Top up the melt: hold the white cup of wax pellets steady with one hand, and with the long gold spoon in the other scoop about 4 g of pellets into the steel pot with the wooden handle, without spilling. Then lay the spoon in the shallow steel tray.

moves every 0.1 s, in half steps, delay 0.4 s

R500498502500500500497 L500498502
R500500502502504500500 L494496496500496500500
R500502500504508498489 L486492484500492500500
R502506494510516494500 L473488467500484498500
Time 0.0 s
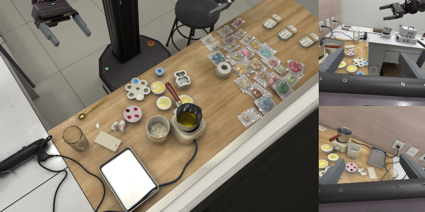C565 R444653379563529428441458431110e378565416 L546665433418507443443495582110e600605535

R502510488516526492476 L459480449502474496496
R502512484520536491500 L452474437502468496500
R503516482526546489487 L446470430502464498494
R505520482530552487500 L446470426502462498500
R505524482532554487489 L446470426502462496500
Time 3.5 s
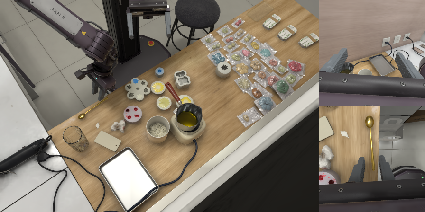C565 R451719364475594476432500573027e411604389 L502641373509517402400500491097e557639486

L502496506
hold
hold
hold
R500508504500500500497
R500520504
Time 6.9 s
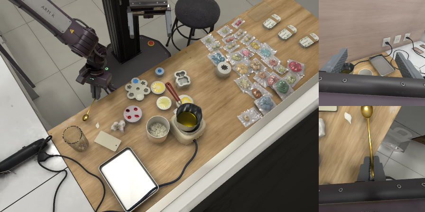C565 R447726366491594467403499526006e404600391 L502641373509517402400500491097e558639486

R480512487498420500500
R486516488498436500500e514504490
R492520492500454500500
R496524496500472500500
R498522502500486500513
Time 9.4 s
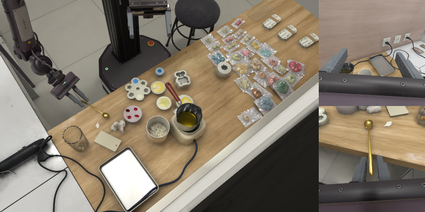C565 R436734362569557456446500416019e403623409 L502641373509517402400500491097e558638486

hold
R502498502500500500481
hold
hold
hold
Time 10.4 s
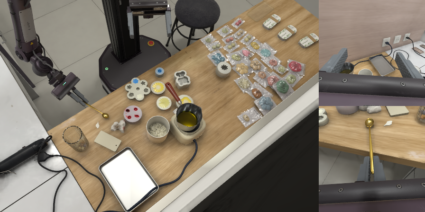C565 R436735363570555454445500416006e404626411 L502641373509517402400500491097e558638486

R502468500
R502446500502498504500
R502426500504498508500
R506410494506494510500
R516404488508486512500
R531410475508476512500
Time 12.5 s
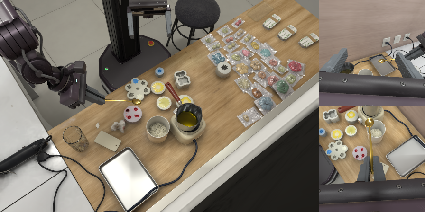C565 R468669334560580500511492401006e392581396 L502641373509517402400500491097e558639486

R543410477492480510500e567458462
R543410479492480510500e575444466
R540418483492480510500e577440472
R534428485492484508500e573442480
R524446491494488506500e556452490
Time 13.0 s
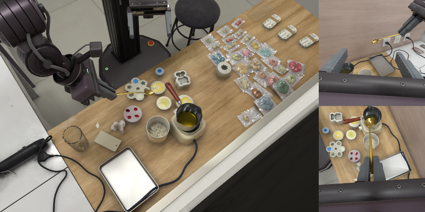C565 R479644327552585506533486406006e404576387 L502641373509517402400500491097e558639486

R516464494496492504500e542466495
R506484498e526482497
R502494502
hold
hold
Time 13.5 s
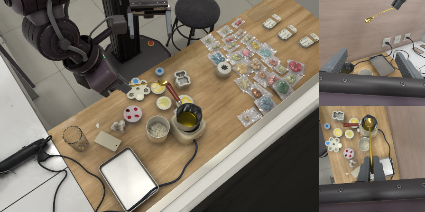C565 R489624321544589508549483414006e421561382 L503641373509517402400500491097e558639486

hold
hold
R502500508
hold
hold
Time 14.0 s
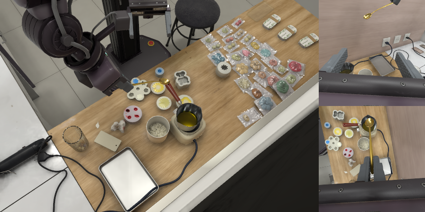C565 R490622320544590508550483415006e423558381 L502641373509517402400500491097e558639486

R500498506
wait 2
L500500504
R500506504e510510496 L500506504e498508498
R500516504e510520496 L500516504e498518498
R500524504e510528498 L500524502e500526498
R502530504e510534498 L500530502e500534498
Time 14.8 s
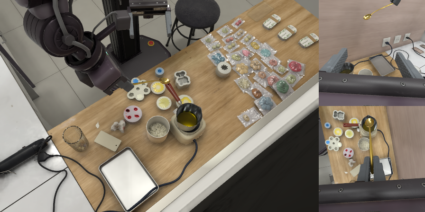C565 R490622321544590508550483415006e423558382 L502641373509517402400500491097e558639486

R502538506e508540498 L502538504e500540498
R500546506e506544498 L500546504e498542500
R500550504e506546496 L500550504e498542500
R500544504e508544496 L500544504e498542500
R500540504e508544496 L502542504e498542500
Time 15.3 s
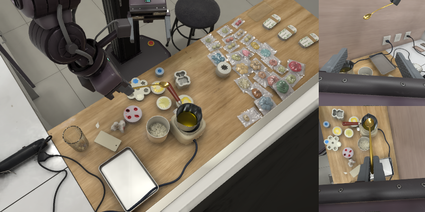C565 R490628321544590508550483415006e423564381 L502647373509517402400500491097e558644486

R500538504e508542498 L502540504e500540498
R500540506e508542498 L500540504e500540498
R500536506e508540498 L500536502e498540496
R500538504e510542498 L500538502e498540498
R500536504e510540496 L500536502e500540498
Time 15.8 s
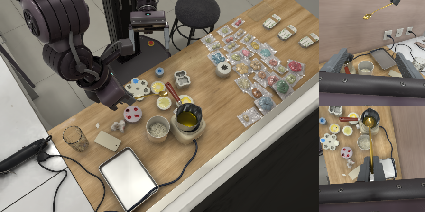C565 R490641321544590508550483415006e423576381 L502660373509517402400500491097e557656486

R500538504e508542498 L500538504e500540498
R500538504e508542498 L500538504e500540498
R500540504e508542498 L500540504e498540498
R500538504e508540498 L502538502e498540498
R502538504e508542498 L500540502e498540500
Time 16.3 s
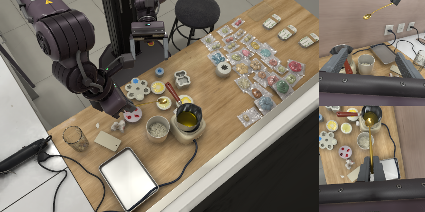C565 R490653321544590508550483415006e423590381 L502672373509517402400500491097e558670486

R502536504e508540498 L500538504e500538498
R500538504e508540498 L500538504e500538498
R500538504e508540498 L502538502e498540498
R500538504e508542498 L500538502e498540500
R500536504e508540498 L500536504e498540498
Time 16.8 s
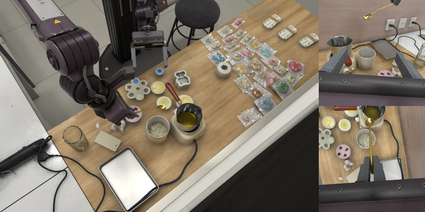C565 R490664321544590508550483415006e423599381 L502683373509517402400500491097e557679486

R500538504e508540498 L500538504e500540498
R500538506e508542498 L500538504e500540498
R502538504e508542498 L500538502e500540498
R500538504e508542498 L500538502e498540498
R500536504e508540498 L500536502e498540498
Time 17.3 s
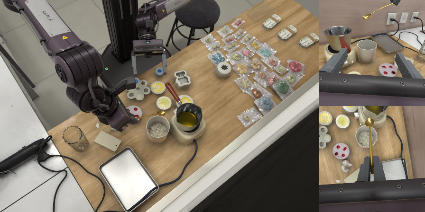C565 R490675321544590508550483415006e423610381 L502694373509517402400500491097e557690486

R500532504e508538498 L500532504e500540498
R500524504e510534498 L500524504e500536496
R500514504e510524498 L502516502e500524498
R502504504
hold
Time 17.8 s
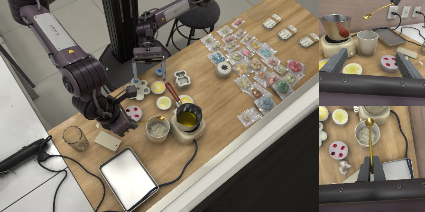C565 R490686321544590508550483415006e423621381 L502705373509517402400500491097e557701486

hold
hold
hold
hold
Le508490488
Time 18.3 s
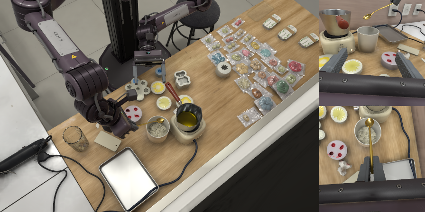C565 R490690321544590508550483415006e423626381 L502709373509517402400500491097e558707486

Le521478475
Le525468467
Le523464465
Le521464465
L500500492e513468468
L499502476e499482476
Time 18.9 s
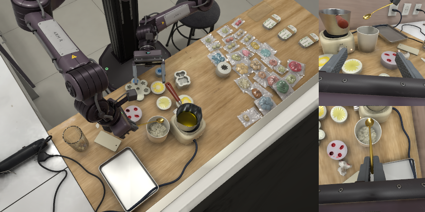C565 R490690321544590508550483415006e423626381 L502709373509517402400500491097e560704483

L499504456
L500506440502498500500
L500504432
L502506432
L508506436
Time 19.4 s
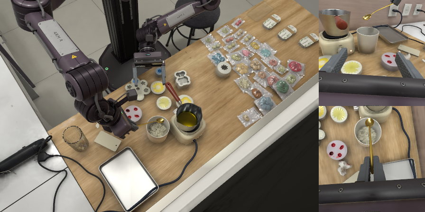C565 R490690321544590508550483415006e423627381 L502709369509517402400500491097e563696474

L514508438
L518510442
L519510449
L519508453
L517506458
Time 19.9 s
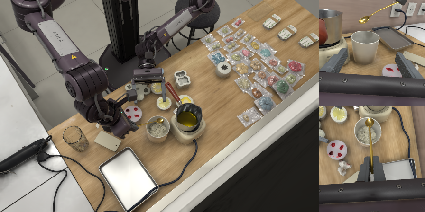C565 R490690321544590508550483415006e423627381 L503711352510518402401500490097e557695469

L513504464
L511502470
L509500476
L507500480
L504500490
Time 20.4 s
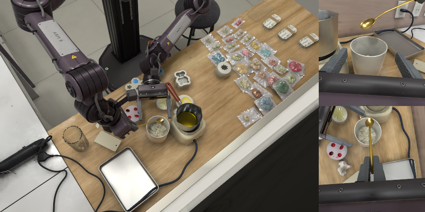C565 R490690321544590508550483415006e423627382 L508714335510518402401500490097e549692463

hold
hold
L502498504500498500497
hold
hold
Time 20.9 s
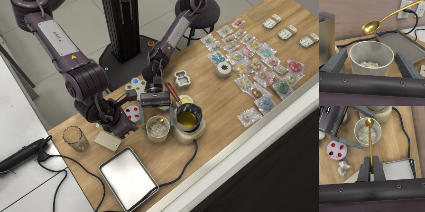C565 R490690321544590508550483415006e423627382 L510715330510518402400500490097e546690461

hold
hold
L500496502498500500497
hold
L500498504500500500497
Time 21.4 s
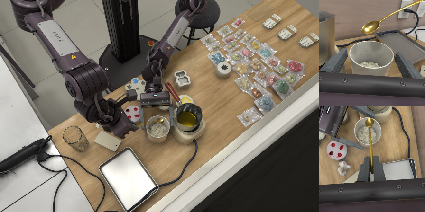C565 R490690321544590508550483415006e423627382 L510715330511518402401500489094e546690461

L500498504
L502498504500500500497
hold
L500496502500500500497
hold
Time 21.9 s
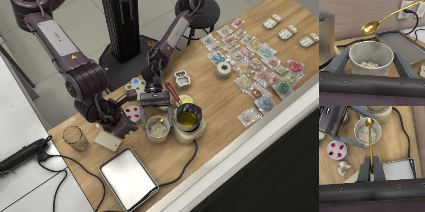C565 R490690321544590508550483415006e423627382 L510715330511518402401500489088e546690461

L500496502500500500497
hold
hold
R500498504
L502498504
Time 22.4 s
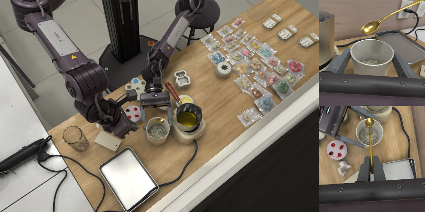C565 R490690321544590508550483415006e423627382 L510715329511518402401500489084e546690461

L502498504498500500497
hold
hold
hold
hold
L500496502
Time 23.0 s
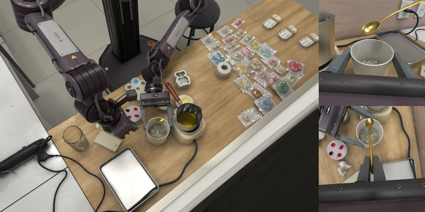C565 R490690321544590508550483415006e423627382 L510715330511518402401500489084e546690461

hold
hold
L500496504
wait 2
R498500496500498502500
R496504486498498506500
R502510488490498516500e534480497
R508520500483496528500e530468503
R516528510477496535500e538470501
R522536513473496541500e552486495 L500496504
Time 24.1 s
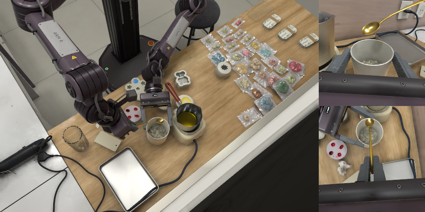C565 R490690320543590508551484415006e424626381 L510715330511518402401500489084e546690461

R524540515475494541500e562494494
R524542515479496537500
R522540513485498524500
R520536515492498510500
R514530510500498498500
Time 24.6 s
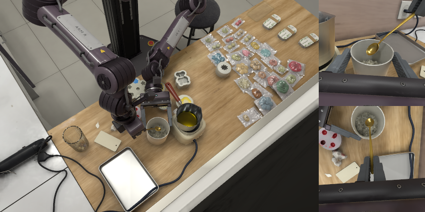C565 R493697319517598493558484420006e433620381 L510715330511518402401500489084e546690461

R508522508506500488500
R502512504510504484500
R498504502515508482500
R494496502518512483500
R488490500522516483500
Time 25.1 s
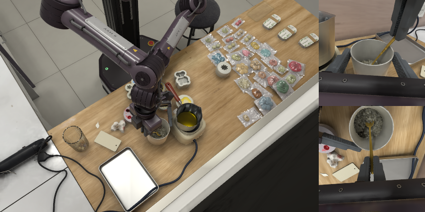C565 R499709322501599484562487423006e442622380 L510715329511518402401500489084e545689461

R484488498523514481500
R482492497523512477500
R482492497521508475500
R482488495519504473500
R480478495513502474500
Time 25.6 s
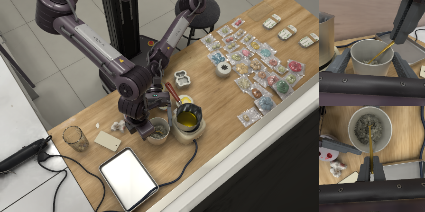C565 R497709321517599500552491415006e438626379 L510715329511518402401500489084e546689461

R480466493509500478500
R482462495504498484500
R488470500502498490500
R494484502502500494500
hold
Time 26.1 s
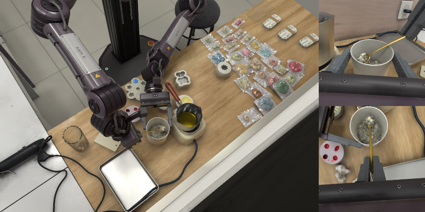C565 R492706320538592514546495411006e433629379 L510715329511518402401500489084e546689461

hold
hold
hold
R500498506
hold
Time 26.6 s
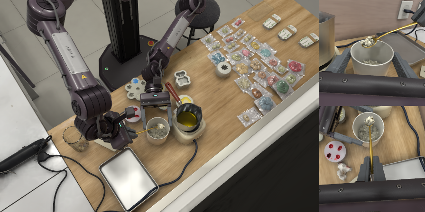C565 R489700318546587517546493411006e431629379 L510715329511518402401500489084e546689461

R502488506502500498500
R506476506504500496500
R510458506508500494500e532478501
R514442506512502492500e542470503
R528440511510502492500e542478503
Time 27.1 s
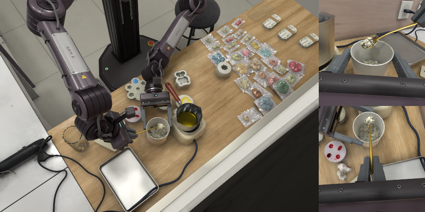C565 R489701318546587517546493411006e431629379 L510715329511518402401500489084e546689461

R544450513508500492500e538486501
R560472518504500494500e528500497
R570494518498498494500
R567504520490498500500
R561498520480498505500
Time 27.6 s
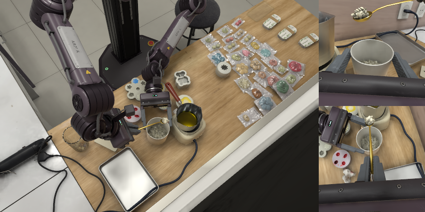C565 R493689319551583523545498411006e437623380 L510715329511518402401500489084e546690461

R543484519468496511500
R525472519455496519500
R515468520449496523500
R513468524449496525500
R515474526449496527500
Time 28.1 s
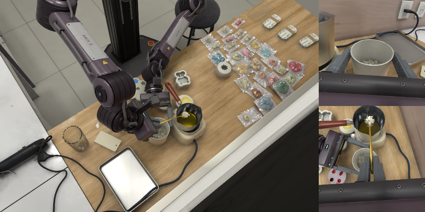C565 R511686323552583520547492412006e439623380 L510715329511518402401500489084e546690461

R515478528449496527500
R515480530449496527500
R517482532449496525500
R519488537449496525500
R519492539449496527500
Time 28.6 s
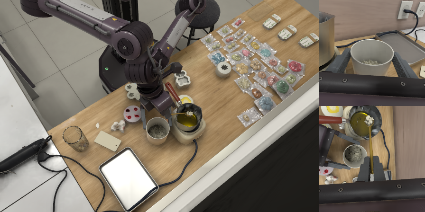C565 R516679328533592480555464424006e431614384 L510715329511518402401500489084e546690461

R517494534455496525500
R517496530461496519500e572476518
R511500524472498513500
R507500518482498509500
R502500510490500506500
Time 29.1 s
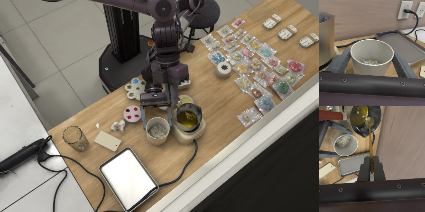C565 R521676337513578439568448449006e441605388 L510715329511518402401500489084e546690461

hold
R496498498504500498500
R490494494510500494500
R480490485520500487500
R471486479528500483500
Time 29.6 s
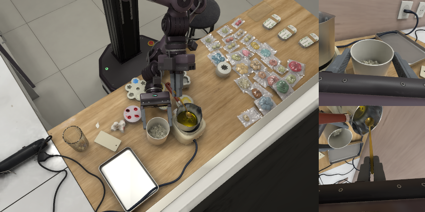C565 R523676342506562422576446463006e454601392 L510715329511518402401500489084e545689461

R461486471539500477500
R455488465545500473500e400546485
R453494463549500471500
R451500465551502471500
R449510465551502473500
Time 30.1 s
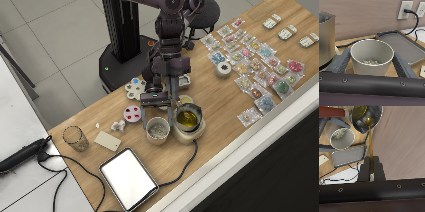C565 R519674338511572431571446455006e442603389 L510715329511518402401500489084e545689461

R445524466551502475500
R441542466551502481500
R439558468546502489500
R449566477532502503500
R464566485516502516500
